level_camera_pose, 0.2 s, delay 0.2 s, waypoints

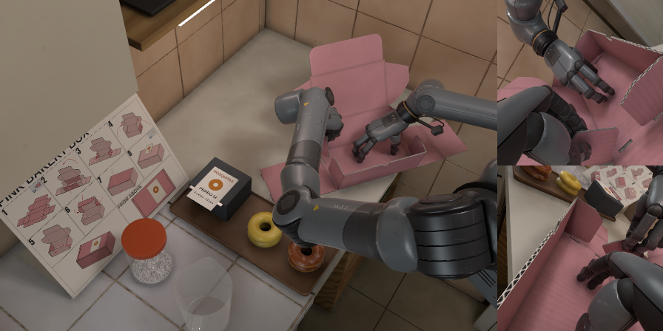R 364 1087 923, -2 100 0, -98 -2 -19, 87, tips 17 -4 124, 28 99 125, 6 99 124, -13 40 67. L 209 1027 929, -2 96 28, -95 7 -31, 0, tips 17 -39 122, 24 -56 124, 6 -55 123, -13 -40 65. Base. Camera 1995, 0 78 63, 100 -1 0
R591772481498600500402498481087t500500500i500500500m500500500r500500500 L552757482498596528405507469000t500500500i500500500m500500500r500500500 B500500500

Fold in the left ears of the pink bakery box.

R591775480497600498402497482073t502506501m500503500 L552758481497594533405507469000t503475489i499513495m500512494r500500496
